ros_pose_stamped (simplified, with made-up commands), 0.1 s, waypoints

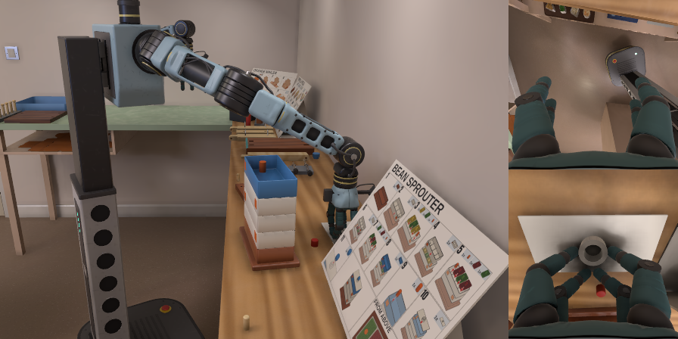R 411 -609 27, 0 0 -100, -37 -93 0, 38, tips 19 -27 131, 19 27 131, -19 7 131, -19 -11 131. L 343 308 302, 0 0 -100, -34 -94 0, 112, tips 19 66 131, 19 -66 131, -19 -66 131, -19 66 131. Base. Camera -284 -1367 543, 47 82 -32, 87 -49 1
right_pose: {position: {x: 0.4110, y: -0.6090, z: 0.0269}, orientation: {x: 0.982, y: -0.191, z: -0.001, w: 0.002}}
right_gripper: {position: 0.0377}
right_thumb: {thumb_x: 0.0189, thumb_y: -0.0271, thumb_z: 0.1309}
right_index: {index_x: 0.0186, index_y: 0.0268, index_z: 0.1312}
right_middle: {middle_x: -0.0186, middle_y: 0.0073, middle_z: 0.1314}
right_ring: {ring_x: -0.0186, ring_y: -0.0109, ring_z: 0.1310}
left_pose: {position: {x: 0.3425, y: 0.3082, z: 0.3022}, orientation: {x: -0.985, y: 0.173, z: -0.001, w: 0.002}}
left_gripper: {position: 0.1117}
left_thumb: {thumb_x: 0.0186, thumb_y: 0.0661, thumb_z: 0.1310}
left_index: {index_x: 0.0186, index_y: -0.0661, index_z: 0.1310}
left_middle: {middle_x: -0.0186, middle_y: -0.0661, middle_z: 0.1310}
left_ring: {ring_x: -0.0186, ring_y: 0.0661, ring_z: 0.1310}
base: {forward: 0.0000, left: 0.0000, turn_left: 0.000}

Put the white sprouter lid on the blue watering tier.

right_pose: {position: {x: 0.4112, y: -0.6090, z: 0.0267}, orientation: {x: 0.982, y: -0.191, z: -0.003, w: 0.004}}
right_gripper: {position: 0.0333}
right_thumb: {thumb_x: 0.0189, thumb_y: -0.0241, thumb_z: 0.1309}
right_index: {index_x: 0.0186, index_y: 0.0218, index_z: 0.1302}
right_middle: {middle_x: -0.0186, middle_y: 0.0005, middle_z: 0.1296}
right_ring: {ring_x: -0.0186, ring_y: -0.0049, ring_z: 0.1293}
left_pose: {position: {x: 0.3431, y: 0.3080, z: 0.3020}, orientation: {x: -0.985, y: 0.173, z: -0.001, w: 0.001}}
left_index: {index_x: 0.0186, index_y: -0.0662, index_z: 0.1310}
left_middle: {middle_x: -0.0186, middle_y: -0.0662, middle_z: 0.1310}
base: {forward: 0.0004, left: 0.0005, turn_left: 0.001}
